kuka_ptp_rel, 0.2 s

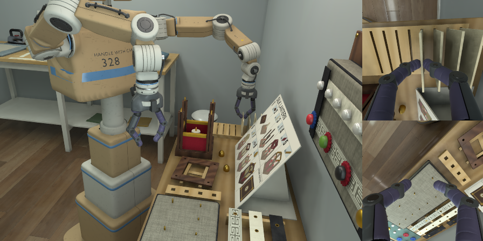R joints 120 13 -131 72 -67 38 73, 480 -237 252, -1 0 -100, 29 96 0, 36, tips 0 -26 146, 0 26 146. L joints 99 39 -126 70 -66 15 -28, 446 423 98, -3 4 -100, 86 50 0, 1, tips 0 8 146, 0 -9 147. Torso joints 597. Base. Camera 1013 -745 668, -57 70 -43, 77 64 3

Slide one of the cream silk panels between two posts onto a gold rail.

R: GRIP(35.8)
L: GRIP(0.0)
L: SET_thumb({thumb_x 0.0, thumb_y -7.6, thumb_z -3.7})
L: SET_index({index_x 0.0, index_y 11.5, index_z -6.0})
